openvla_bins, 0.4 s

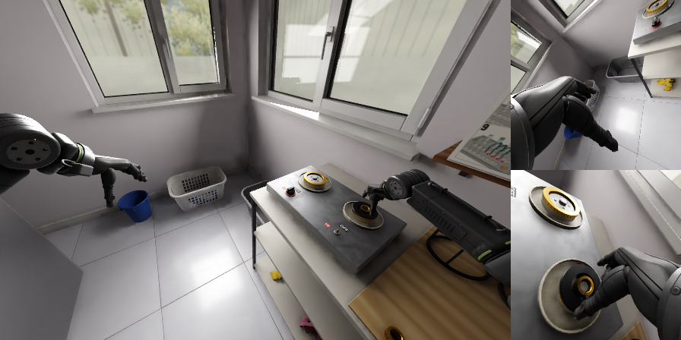R 425 129 644, 0 83 56, 23 -55 80, 59, tips 12 -9 104, 13 87 104, 5 37 67, -8 34 55, -18 32 50. L -327 51 436, 0 83 56, -23 54 -81, 81, tips 13 10 103, 18 -89 104, 3 -90 105, -11 -90 102, -24 -88 86. Base. Camera 1373, 0 -83 -56

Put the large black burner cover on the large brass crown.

132 129 126 128 131 130 161 128 135 129 128 122 129 128 127 127 128 128 128 128 128 128 128 128 128 128 128 128 255 128 128 128 128 128 128 128 128 128 128 128 128 128 128 128 128 128 128
